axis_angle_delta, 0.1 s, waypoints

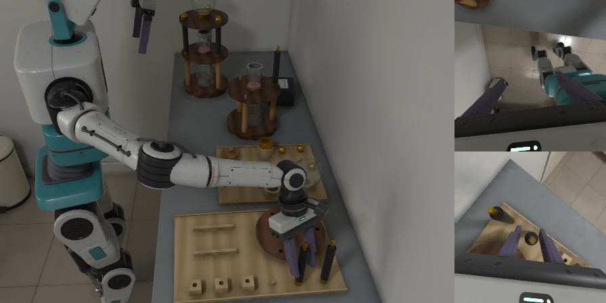R 534 -621 85, 9 -33 -94, -96 -27 0, 44. L 285 250 345, -26 0 -97, 0 -100 0, 128. Base. Camera 151 -1184 984, 24 74 -63, 95 -30 0

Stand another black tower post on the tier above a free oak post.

right position: 0.0 0.0 -0.3; rotation: 0.92 -0.38 0.03 0.4
left position: 0.0 0.0 0.0; rotation: 0.17 -0.98 -0.10 0.5
base: 0.0 0.0 0.0
